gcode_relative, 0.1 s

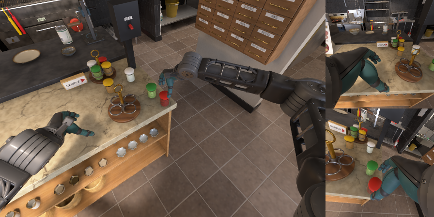R 604 -405 118, 7 18 -98, 93 -36 0, 80, tips 15 -1 124, 24 95 126, 7 95 125, -10 40 66. L 619 -25 173, 12 -51 -85, -99 -15 -5, 84, tips 15 3 125, 23 -96 125, 7 -96 125, -10 -40 66. Head -41 52. Camera 217 -50 627, 47 -41 -78, -66 -75 0

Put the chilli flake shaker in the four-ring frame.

T1 G91 G1 X0.0 Y0.0 Z0.0 A0.1 B-0.2 C0.2 S80.3
T2 G91 G1 X0.0 Y0.0 Z0.0 A0.0 B0.0 C0.0 S84.1
